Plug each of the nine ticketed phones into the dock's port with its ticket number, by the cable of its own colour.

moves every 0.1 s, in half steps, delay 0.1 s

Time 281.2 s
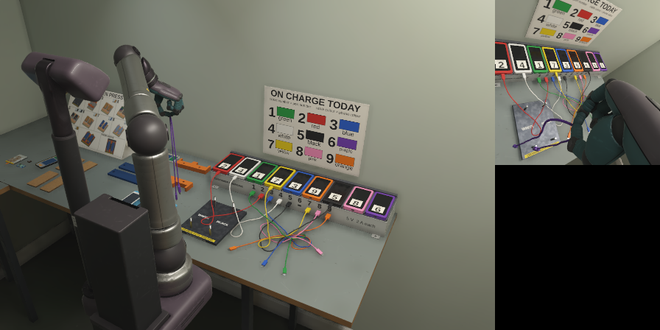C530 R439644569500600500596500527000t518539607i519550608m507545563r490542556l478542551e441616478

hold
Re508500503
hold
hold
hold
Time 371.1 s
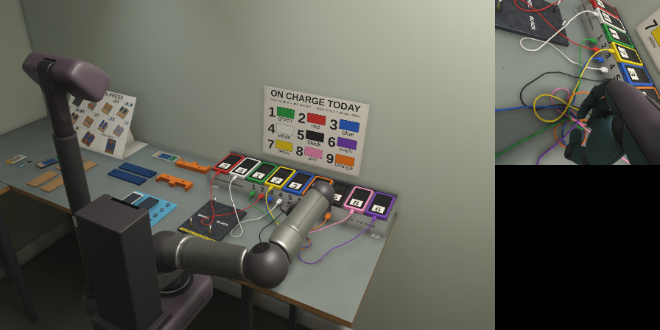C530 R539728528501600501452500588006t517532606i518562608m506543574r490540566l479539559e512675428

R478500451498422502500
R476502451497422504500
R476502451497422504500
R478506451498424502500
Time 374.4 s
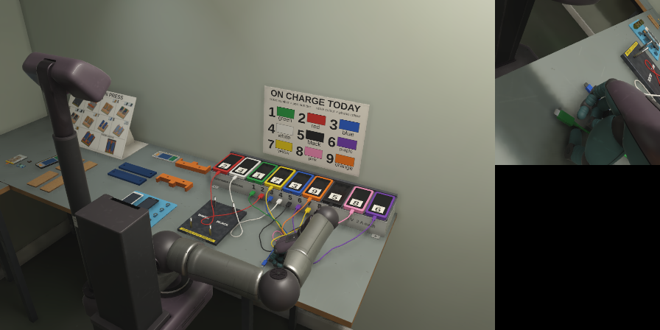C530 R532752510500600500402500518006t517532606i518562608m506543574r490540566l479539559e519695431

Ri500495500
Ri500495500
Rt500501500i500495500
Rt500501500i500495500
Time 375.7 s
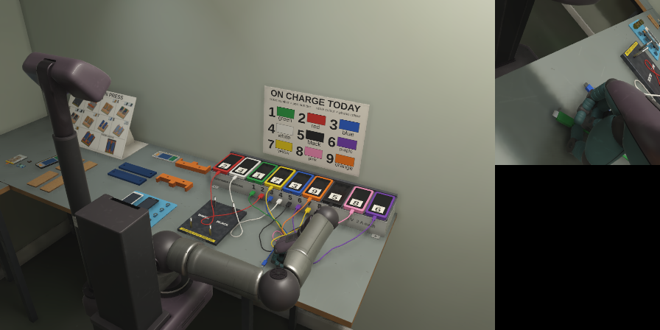C530 R532752510500600500402500518000t518538606i519552608m507543571r490540564l479539557e519695431

R498464502
R497436506500504500500
R494416511500510500500t500505497i500495497m500500499r500501499
R490396521500516500500i501495497e493450505
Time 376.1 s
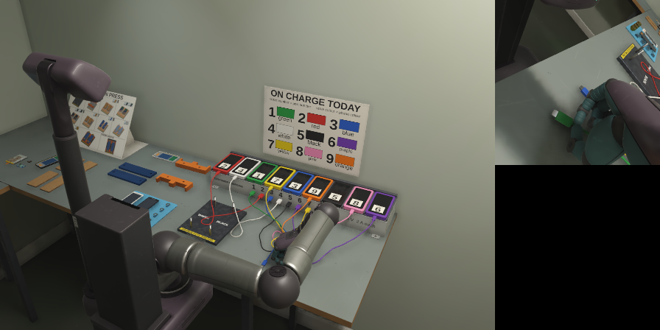C530 R532746511500600500402500519000t518538606i519552608m507543571r490540563l479539557e519690432

R489388528500522500500t501506497i501494497m500500499l500500499e491450504
R485406538500536498500t501507496m500500499r500500499
R484436546500552498500t501508496i501493496
R480468553502566498500i502492495m500500499r500500499
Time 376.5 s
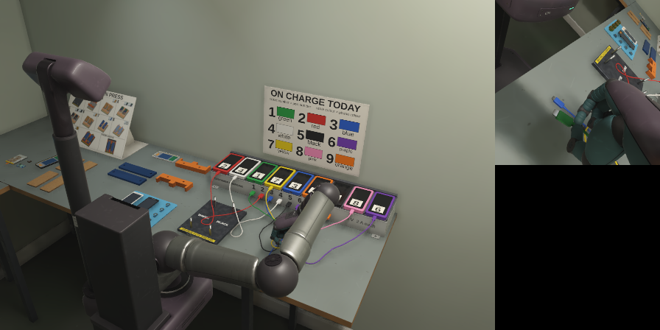C530 R530729516500600500406500534000t518538606i519552608m507543570r490541562l479539556e517681432

R479486559502572498500t501509495l500501499
R479496561502574498500
R478498563503574496500t501511494i502491494m500500499r500501499e473462483
R478500563503576496500
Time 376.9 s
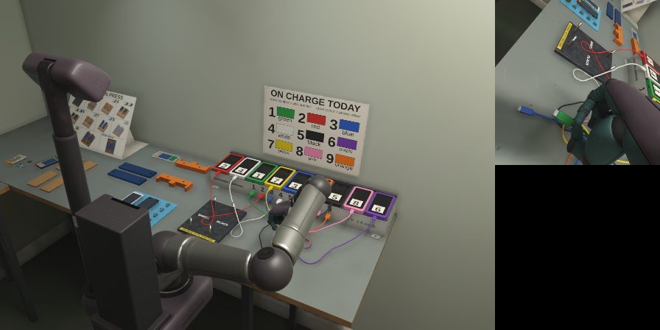C530 R527726525501600500424501565000t518538606i519552608m507543569r490541562l479540555e513676429

R476500563503576496500t501512493i502489493r500500499l500500499
R476500563503576496500
R476500563503574496500t502513492m500501499
R478500563503574496500t502514492i502487492r500500499
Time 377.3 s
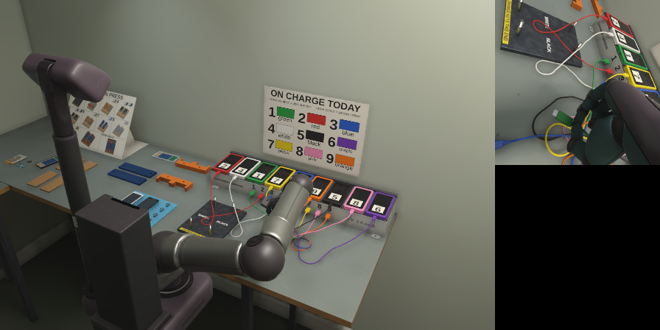C530 R524726535503600499460502591000t518538607i520552608m507543568r490541560l478540555e508666429

R478500563501574496500
R476500563501574496500t502515491i503486490m500500499l500500499
R476502565501574496500
R476502563499574496500t502517489i503485489m500500499r499501499
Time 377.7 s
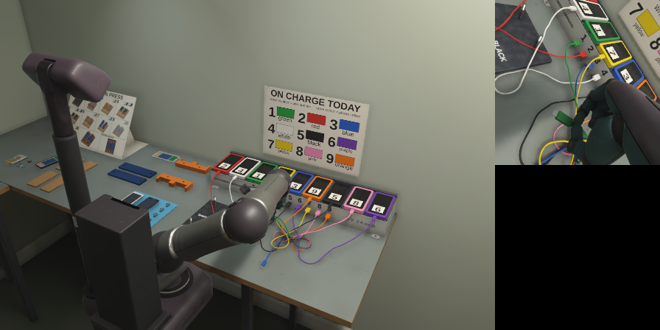C530 R521726546504600497502503600000t517538607i519552608m507544567r490541560l478540554e498645439

R476500563499574496500e371378662
R479496557499568496500t503518489i504484488m500500499e379410649
R481494551501562496500e398442626
R483492548501560496500t503519488i504483487m500500499r500500499l501501499e422466604
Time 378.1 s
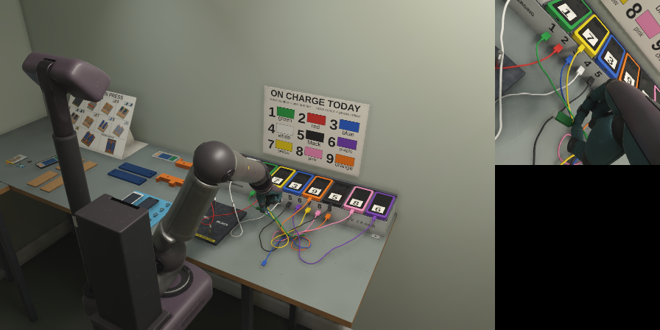C530 R516727558503600493547504588000t517538607i519552609m507544566r490542559l478540553e475622471

R483492550501562496500e450484586
R482492552501564496500t503520487i504482486m500500499
R480496555501568496500
R479496559498572498500t504521485i505481484m500500499r500501499l500500499
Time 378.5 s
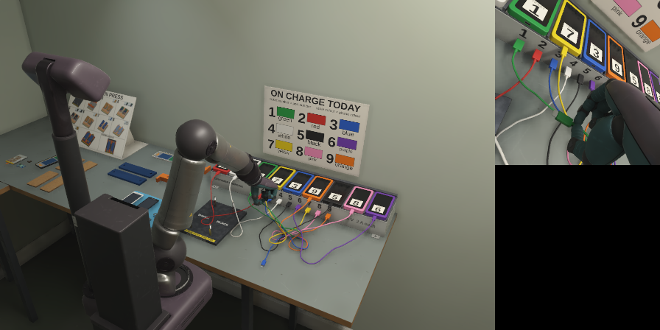C530 R514726565502600492572504569000t517539607i519552609m507544565r490542558l479541553e469620481

R478498563498574498500
R476498565496574499500t504522484i505480483
R474500562496574499500
R474500562496574499500t504523483i505479482m500501499r500500499
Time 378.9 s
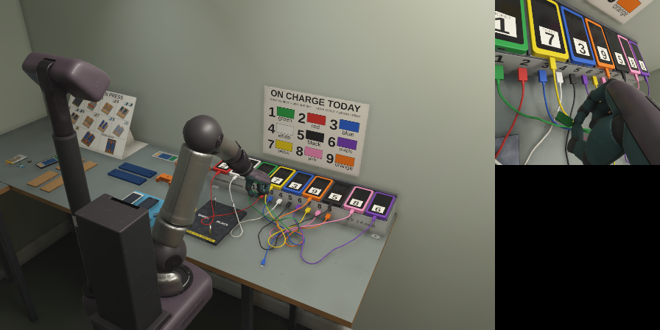C530 R511726576499600491594504533000t517539607i519552609m507544564r490543557l478541552e473624495

R475500560498574500500e526554604
R475500560498574502500
R475502559498574502500
R477504557497574504500
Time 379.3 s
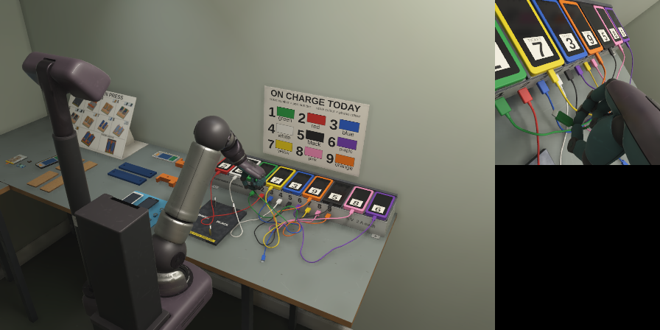C530 R506726588494599490599504484000t517539607i519552609m507545563r490543557l478541552e478635517

R479514551498566502500
R482524545498556502500
R485536536498542502500
R489542528500530502500
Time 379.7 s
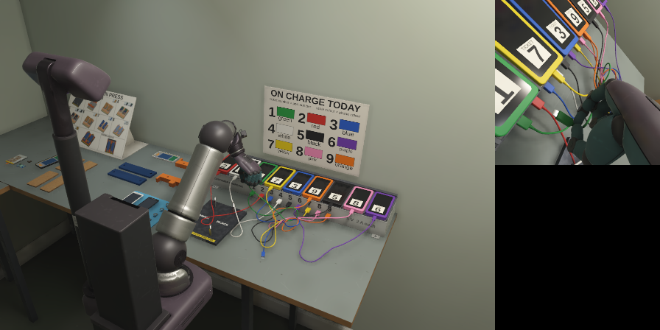C530 R502728597490599492586504449000t517539607i519552609m507545563r490543557l478541552e478646531

R493534517500518500500
R497518508500508500500
Re507510505
R500500498
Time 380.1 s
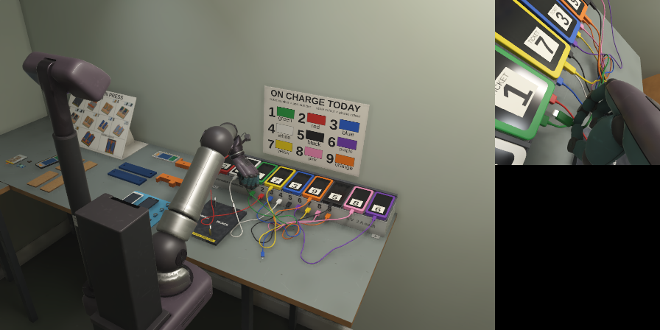C530 R501734600489599492580504440000t517539607i519552609m507545563r490543557l478541552e478650535

hold
hold
hold
hold
hold
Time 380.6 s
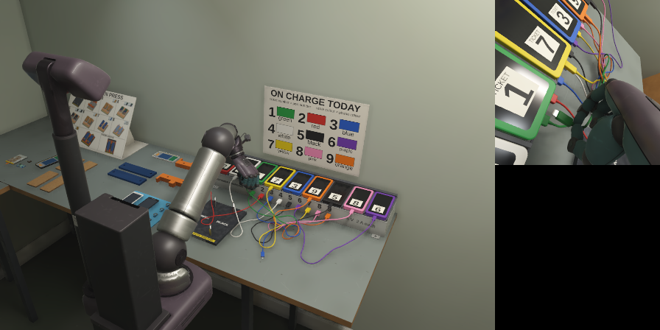C530 R501734600489599492580504440000t517539607i519552609m507545563r490543557l478541552e479650535

R503498496
hold
hold
hold
hold
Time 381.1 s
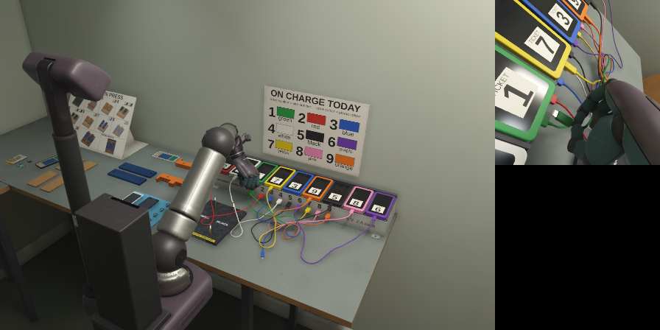C530 R501734600489599492580504440000t517539607i519552609m507545563r490543557l478541552e479650535

R502496502501492494500
R503494507502486488500
R503494509503482484500
R503494509503484486500
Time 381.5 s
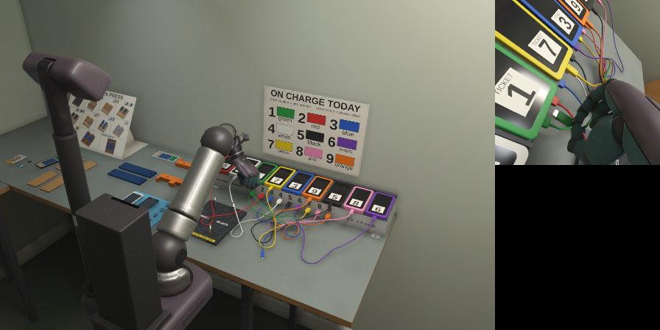C530 R502733601494600493584501445000t517539607i519552609m507545563r490543557l478541552e477649535

R504496509502490490500
R506498509
R508498512
R508498510
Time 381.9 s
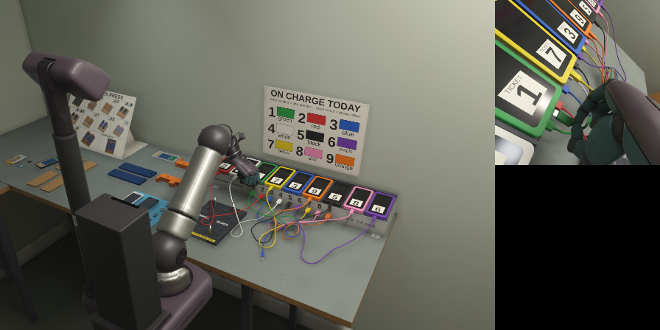C530 R503733603499600493586497449000t517539607i519552609m507545563r490543557l478541552e476649536

hold
R505498505
hold
hold
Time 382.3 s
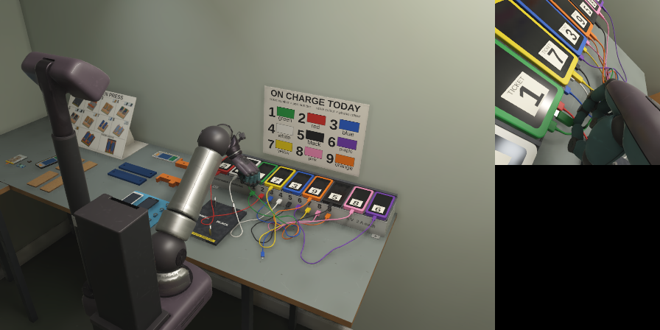C530 R503733603499600493586497449000t517539607i519552609m507545563r490543557l478541552e476650536

hold
R502496498
R497496491502500500500
R495496485
R491496480
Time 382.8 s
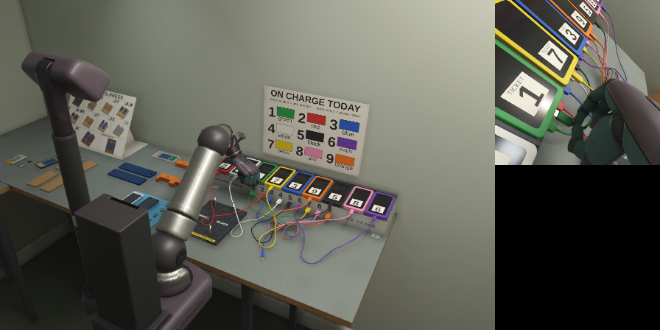C530 R503733603499600493586497449000t517539607i519552609m507545563r490543557l478541552e476649536

R493496482
hold
hold
hold
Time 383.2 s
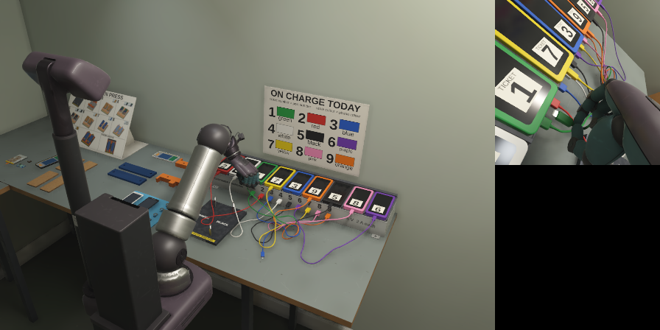C530 R502733601499600494586498449000t517539607i519552609m507545563r490543557l478541552e476647534

R502500502503500496500
R503502507505498495500
R504502511505498495500
R506502511
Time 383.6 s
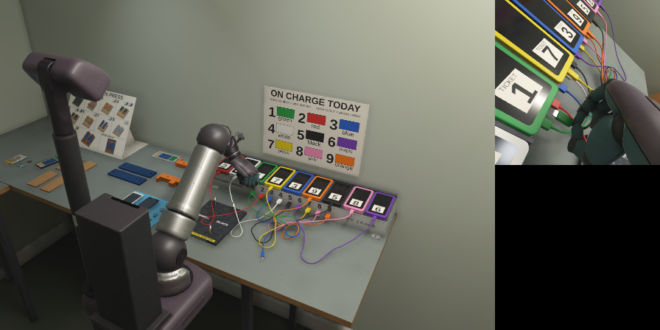C530 R502733602500600495586497449000t517539607i519552609m507545563r490543557l478541552e475647534

R508500512
R508498510
hold
hold
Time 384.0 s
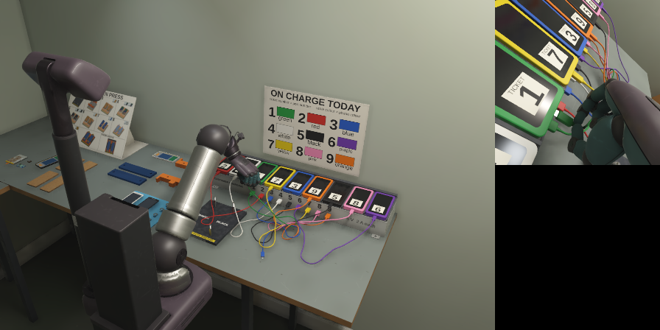C530 R503733604501600496586497450000t517539607i519552609m507545563r490543557l478541552e475648536

R504498503
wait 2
R505498505
R508498510
R510498512
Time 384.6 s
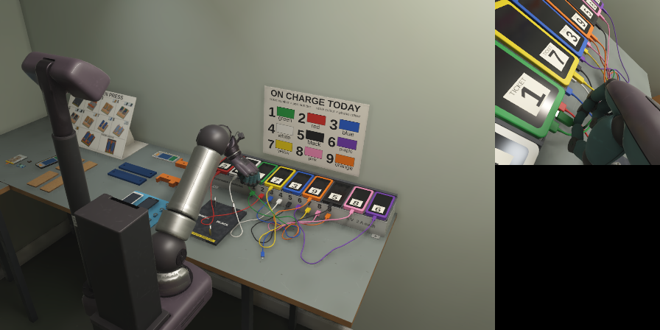C530 R503733604501600496586497450000t517539607i519552609m507545563r490543557l478541552e475649536

R510496514
R508496510
R507496507
R506498503
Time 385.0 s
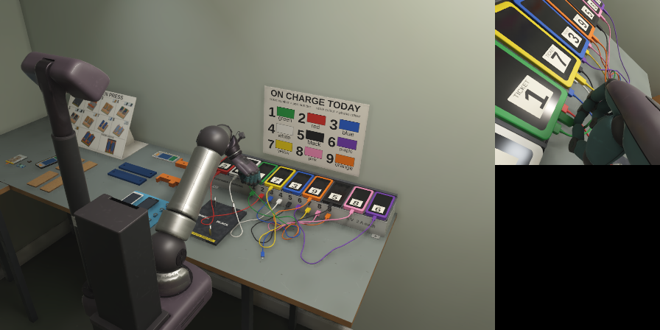C530 R504733605501600495586497450000t516539607i519552609m507545563r490543557l478541552e475650537

R502498500
hold
R502498500
hold
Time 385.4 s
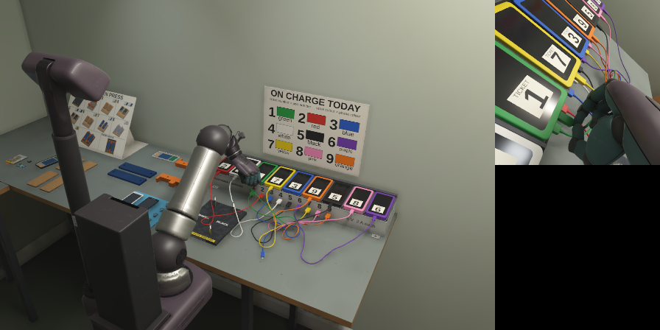C530 R504733605502600496586497450000t516539607i519552609m507545563r490543557l478541552e475649537

hold
Rt505521485i505480483
Rt503510493i502491491m500499504r500498502l501499503
Rt502498498i500504497m499498508r500498506l500499503
Rt501493501i499509499m499498509r500499505l501498506
Rt501491502i498510500m500500506r500500503l500499505
Rt500492502i498508501m500500502r500500502
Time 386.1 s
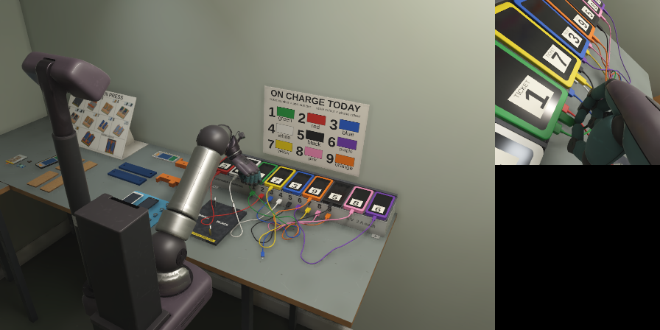C530 R504733605502600496586497450000t517536606i519559607m506543572r490541562l479539557e475650537

Rt500497499i499502500m500500501r500500502l500500502
Rt500501499i500499500m500500501r500500502
Rr500500502
hold
hold
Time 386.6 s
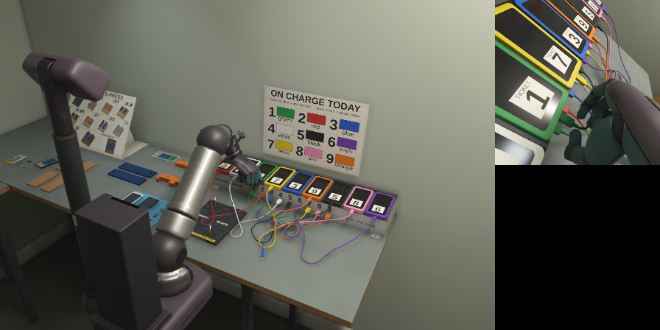C530 R504733605502600496586497450006t517532607i518562608m506543574r490541565l478539559e475649537

hold
R501490492502498500500e508494491
R503474486508496503500e511478474
R507466461509490504500
R512470423508484503500
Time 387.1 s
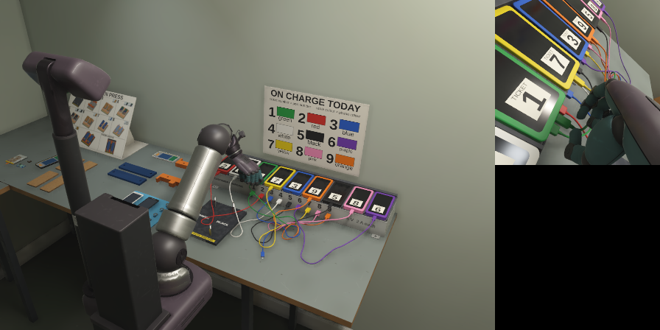C530 R504731604501600498587498451006t517532607i518562608m506543574r490541565l478539559e476648535

R516480391504476501500
R518490377500466500500
R518496379500454500500e489424382
R516500389498442500500
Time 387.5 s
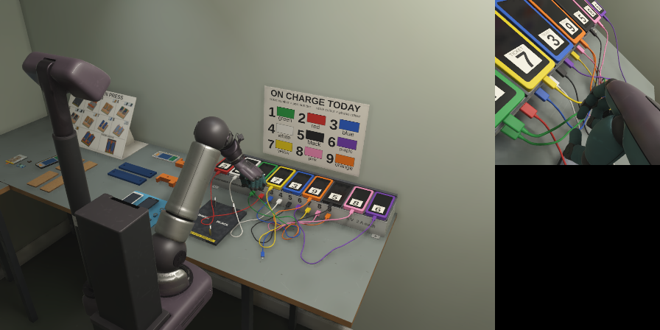C530 R507728588500600501594500465006t517532607i518562608m506543574r490541565l478539559e476635519

R516500399498432500500
R512500409498426500500
R513498419500424500500
R509498428500424500500
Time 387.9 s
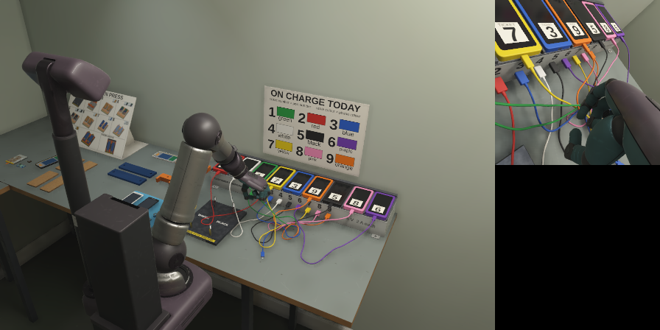C530 R509728569500600500600500510006t517532607i518562608m506543574r490541565l478539559e469622495

R509498439500426500500
R508500447500426500500
R508500455500428500500
R505498460500436500500
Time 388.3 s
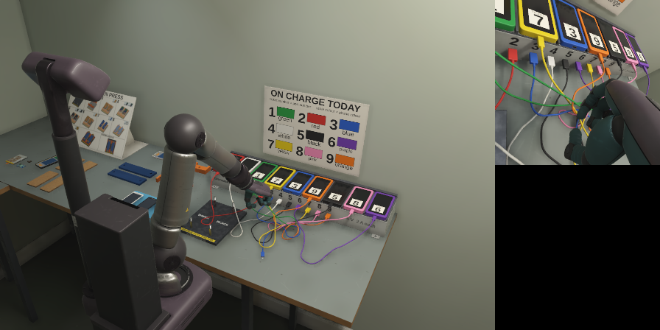C530 R511728561500600500589500547006t517532607i518562608m506543574r490541565l478539559e462619485

R506498467500444500500
R506498469500448500500
R508500469500450500500
R508500469502450500500
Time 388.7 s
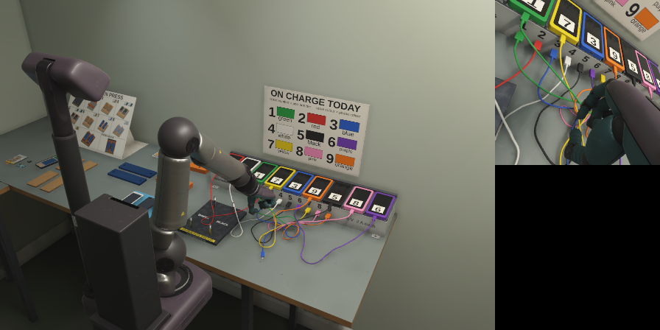C530 R511728554500600499565501576006t517532607i518562608m506543574r490541565l478539559e461618475

R506500469502446500500e580528405
R506498469502438500500e608550377
R506496469500430500500
R508494469502426500500
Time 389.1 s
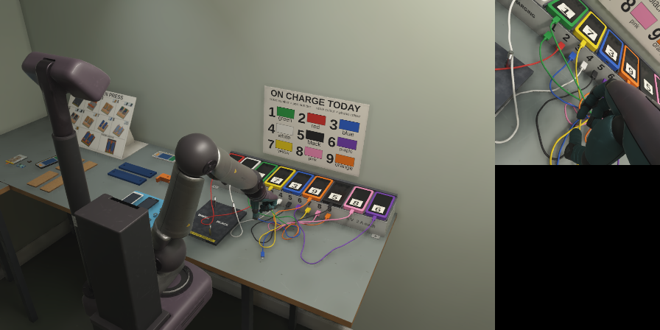C530 R512729550499600500541501591006t517532607i518562608m506543574r490541565l478539559e472621463

R508496469502424500500
R505498470502424500500
R505500472500424500500
R503500474500424500500
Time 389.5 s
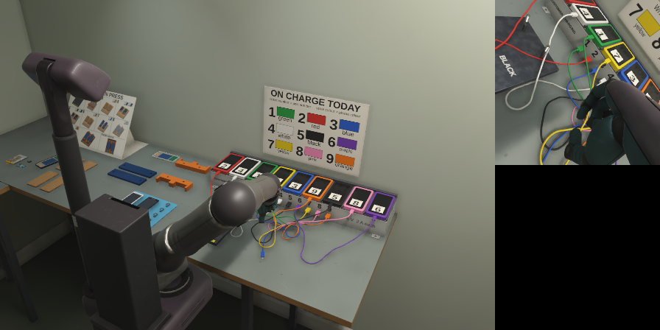C530 R513728544500600500492500600006t517532607i518562608m506543574r490541565l478539559e497645438

R503500474500422500500
R501500474500422500500
R501500474500424500500
R501500474500424500500
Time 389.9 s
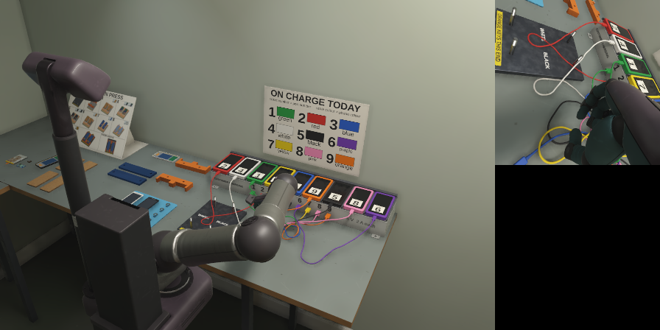C530 R514728541500600501454499589006t517532607i518562608m506543574r490541565l478539559e507659434

R501500474498424500500
R501500474498424500500
R501502474498426500500
R501510474498426500500e538542539
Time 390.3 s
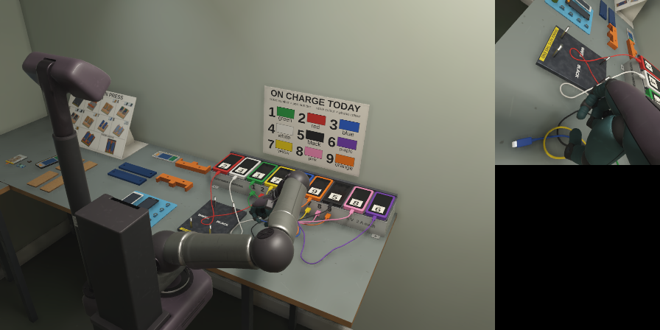C530 R514728535500600501417500556006t517532607i518562608m506543574r490541565l478539559e516671438

R500526476500432500500
R500548478498442500500
R499566482498452500500
R499570484498460500500
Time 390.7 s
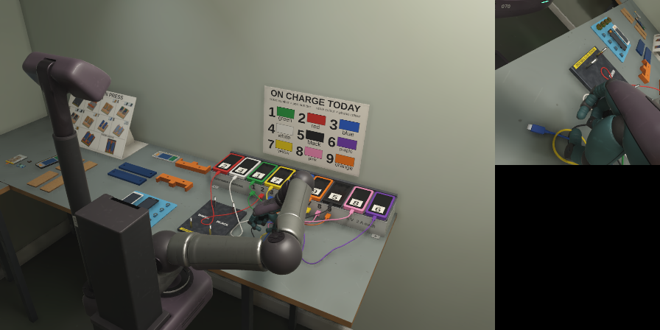C530 R515735532500600500403500522006t517532607i518562608m506543574r490541565l478539559e522678444

R498558487500468500500
R497534491
hold
hold
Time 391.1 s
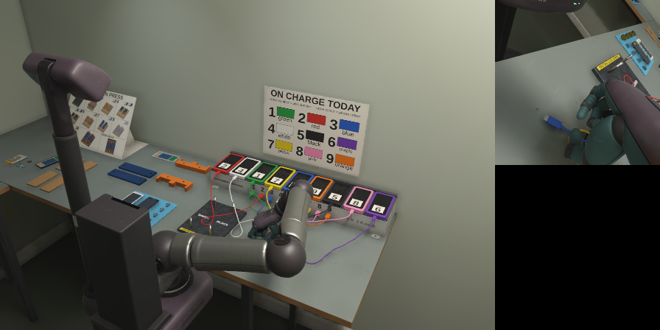C530 R514743530500600501400500508006t517532607i518562608m506543574r490541565l478539559e524682446

hold
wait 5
R494516501500496500500
R492534501498492500500
R492544499e510528510
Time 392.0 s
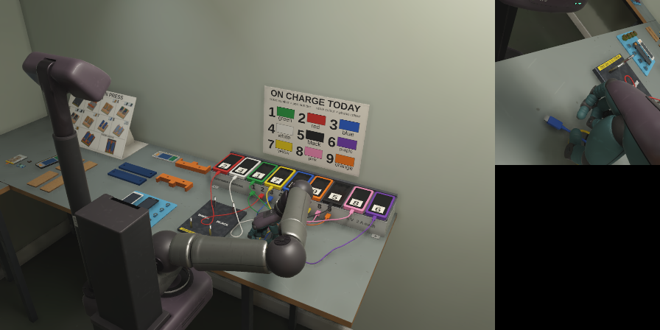C530 R514743530500600500400500508006t517532607i518562608m506543574r490541565l478539559e524682446

R496542499
R498534500
R498524500
R498514500
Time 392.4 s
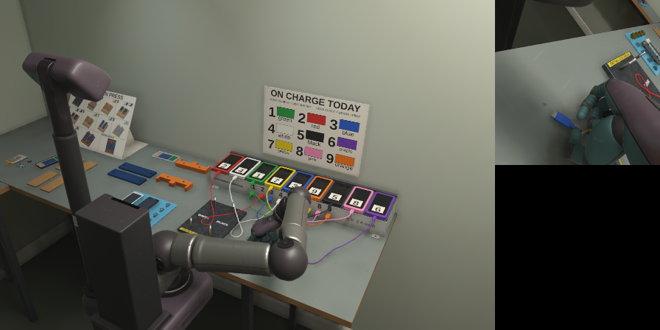C530 R514751530500600499400500505006t517532607i518562608m506543574r490541565l478539559e525686447

hold
hold
Rt500502499i500497499
Rt501510495i502490495m500500498r500500498l501500498
Rt502517490i503483490m500500497r500500497
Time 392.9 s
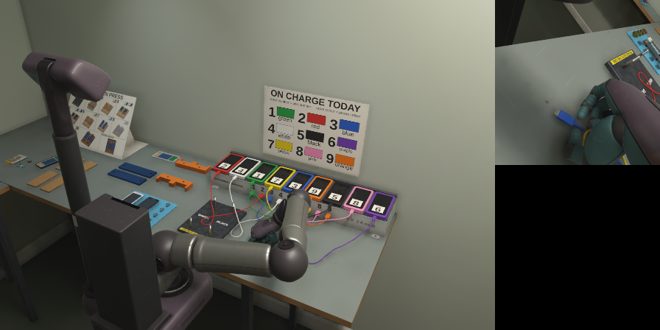C530 R514752530500600500400500505005t517533606i518562607m506543574r490541565l478539559e526687448

Rt503519488i504483489m500500497r500500497l501500497
Rt502516491i502485492m500500497r500500497
Rt502516490i502484491m500500497r500500497l501501497
Rt502514492i503486493m500500497r500500497
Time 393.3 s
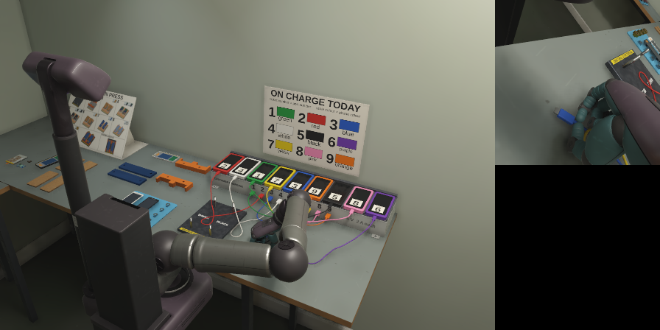C530 R514752530500600500400500505000t518540604i519555605m506543570r490541561l479539556e526687448

Rt501511493i502489494m500500497r500501497l500500498
Rt501511494i502489495m500500497r500501497l500500498
Rt501512493i502488494m500500497l500500498
Rt501510495i502490495m500500497r500501498l500501498
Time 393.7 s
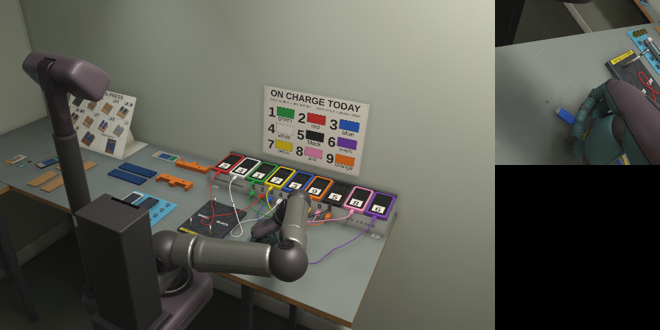C530 R514752530500600500400500505000t518540605i519554607m507544566r490541558l479540553e526687448

Rt501513493i502488493m500501498
Rt502515491i503486491m500501498r499501499l500501499
R498492500t503518488i504483488m500501499r499501499l500501499
R498476500t503520486i504481486
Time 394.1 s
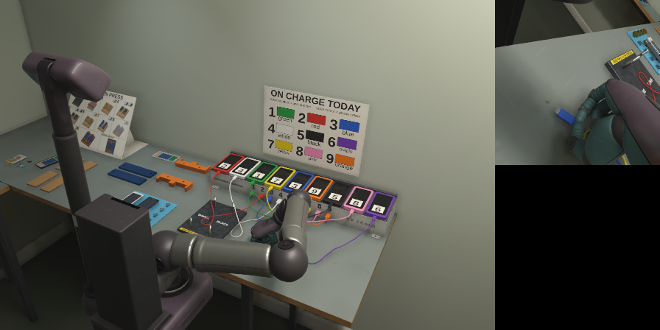C530 R514752530500600499400500505000t518540605i519554607m507545563r490542556l478541551e526687448

R502450498502502498500t503519487i504481487
R507426495502506498500t502515490i503485490m500501499r500501499l500501499
R512402492502512500500t501511493i502488493m500501498e481456482
R516384491500516500500t501510494i502490494m500500499e477450480
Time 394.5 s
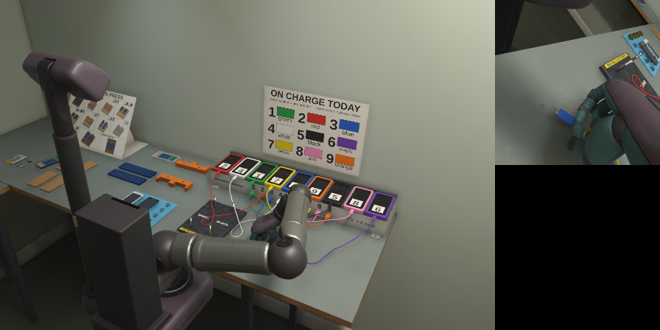C530 R514746530500600500400500506000t518540606i519554608m507545562r490543555l478542550e524683447

R525392488500528500500t501512493i502489493
R533422486500546498500t502514491i503487491m500500501l501500501
R540458483502562498500t502516490i503485490m500500501r500500501
R544482482502572498500t502512493i503488493
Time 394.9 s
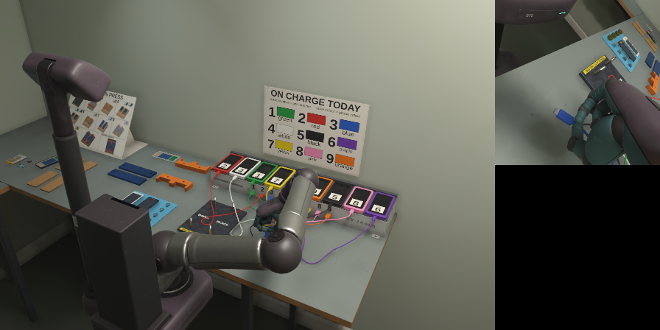C530 R519727528501600500403501526000t518540606i519554608m507545562r490544555l478542550e518674439

R544492480502574498500t501510494i502490494
R546498482502574498500t501511494e456482439
R541498489503574496500t501512493i502488493e456478449
R532500504501576496500t502514491i503486491e457470460
